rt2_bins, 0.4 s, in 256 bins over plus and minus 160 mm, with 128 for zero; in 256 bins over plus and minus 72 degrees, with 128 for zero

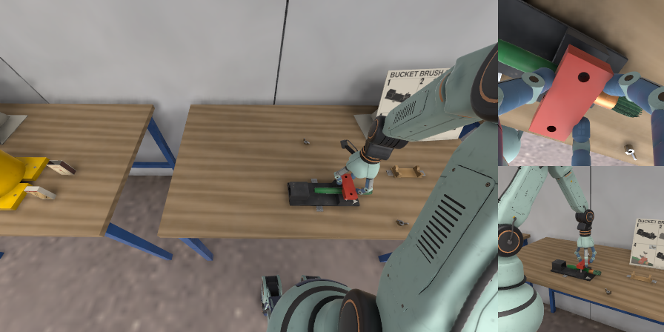R 375 -150 81, -2 -4 -100, -4 -100 4, 49, tips 0 -34 147, 22 16 147, -31 18 147. Base. Camera 42 210 698, 54 0 -84, 0 -100 0

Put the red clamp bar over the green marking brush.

0 128 128 120 128 128 128 194 128 128 128 128 128 128 128 128 128 128 128 128
